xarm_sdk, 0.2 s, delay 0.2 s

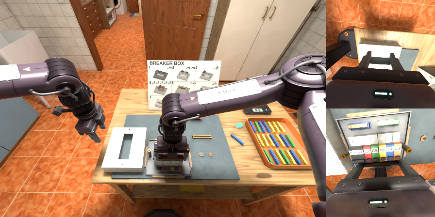R 368 -29 87, -10 -1 -100, 0 -100 1, 105. L 429 263 173, 0 0 -100, 100 -1 0, 54. Base. Camera 134 2 651, 67 1 -74, 1 -100 0
right.set_servo_cartesian([368.0, -29.2, 86.9, 179.4, 5.5, 0.1])
right.set_gripper_position(809)
left.set_servo_cartesian([429.4, 263.0, 173.0, 180.0, 0.2, 89.5])
left.set_gripper_position(418)
base.move(0.0, 0.0, 0.0)

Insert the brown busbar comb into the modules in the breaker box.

right.set_servo_cartesian([369.0, -29.3, 88.6, 179.4, 5.0, 0.1])
right.set_gripper_position(850)
left.set_servo_cartesian([429.7, 263.2, 172.8, 180.0, 0.2, 89.5])
base.move(0.1, 0.0, 0.0)
